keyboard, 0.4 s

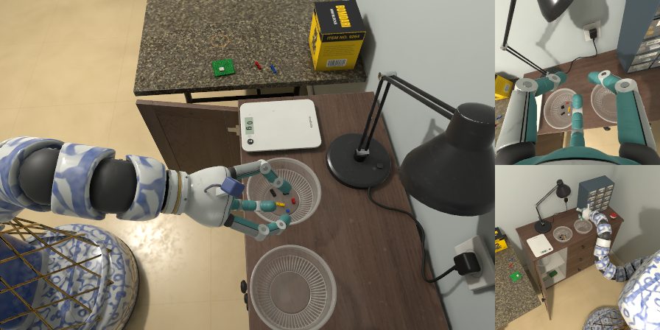R 33 482 198, 89 46 7, -28 64 -71, 39, tips 0 -28 147, 24 14 147, -24 14 146. Camera 1148, -3 87 49, 100 3 0

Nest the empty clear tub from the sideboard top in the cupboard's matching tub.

> f39
